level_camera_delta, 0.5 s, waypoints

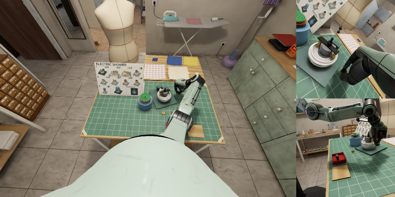R 255 784 635, 1 100 0, -43 0 90, 7, tips 20 37 149, 21 74 150, 8 52 80, -13 49 71. Camera 1750, 0 81 58, 100 0 0

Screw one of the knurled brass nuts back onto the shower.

R464414502500468501493t501513497i502487496m500501496r500501496
